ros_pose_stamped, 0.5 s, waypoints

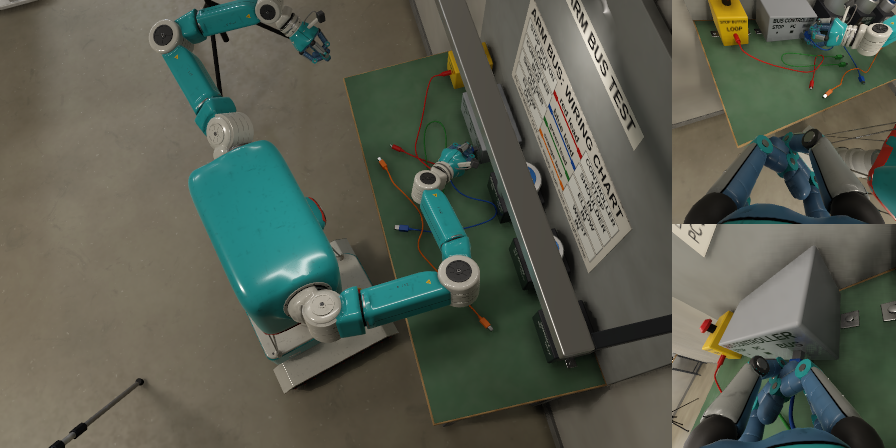R 618 -5 53, 87 35 -36, -33 -14 -93, 8, tips 0 9 112, -17 0 75, 0 30 125, 12 0 97. L 387 364 186, 42 -60 -68, 2 -74 67, 22, tips 0 -6 112, -17 0 76, 0 -41 123, 12 0 97. Base. Camera 100 -621 1577, 5 36 -93, 88 -45 -12
right_pose: {position: {x: 0.6179, y: -0.0047, z: 0.0535}, orientation: {x: -0.683, y: 0.459, z: -0.317, w: 0.471}}
right_gripper: {position: 0.0082}
right_thumb: {thumb_x: 0.0000, thumb_y: 0.0088, thumb_z: 0.1118}
right_index: {index_x: -0.0172, index_y: 0.0000, index_z: 0.0751}
right_middle: {middle_x: 0.0000, middle_y: 0.0304, middle_z: 0.1251}
right_ring: {ring_x: 0.0125, ring_y: 0.0000, ring_z: 0.0966}
left_pose: {position: {x: 0.3870, y: 0.3636, z: 0.1856}, orientation: {x: 0.911, y: 0.087, z: 0.200, w: 0.350}}
left_gripper: {position: 0.0216}
left_thumb: {thumb_x: 0.0000, thumb_y: -0.0064, thumb_z: 0.1122}
left_index: {index_x: -0.0170, index_y: 0.0000, index_z: 0.0756}
left_middle: {middle_x: 0.0000, middle_y: -0.0414, middle_z: 0.1229}
left_ring: {ring_x: 0.0124, ring_y: 0.0000, ring_z: 0.0970}
base: {forward: 0.0000, left: 0.0000, turn_left: 0.000}

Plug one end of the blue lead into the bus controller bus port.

right_pose: {position: {x: 0.6181, y: -0.0048, z: 0.0535}, orientation: {x: -0.683, y: 0.459, z: -0.317, w: 0.471}}
right_thumb: {thumb_x: 0.0000, thumb_y: 0.0220, thumb_z: 0.0960}
right_index: {index_x: -0.0172, index_y: 0.0000, index_z: 0.0795}
right_middle: {middle_x: 0.0000, middle_y: 0.0441, middle_z: 0.1252}
right_ring: {ring_x: 0.0144, ring_y: 0.0000, ring_z: 0.0973}
left_pose: {position: {x: 0.3869, y: 0.3635, z: 0.1856}, orientation: {x: 0.911, y: 0.087, z: 0.200, w: 0.350}}
left_gripper: {position: 0.0065}
left_thumb: {thumb_x: 0.0000, thumb_y: -0.0182, thumb_z: 0.0984}
left_index: {index_x: -0.0171, index_y: 0.0000, index_z: 0.0797}
left_middle: {middle_x: 0.0000, middle_y: -0.0422, middle_z: 0.1226}
left_ring: {ring_x: 0.0142, ring_y: 0.0000, ring_z: 0.0973}
base: {forward: 0.0000, left: 0.0000, turn_left: 0.001}
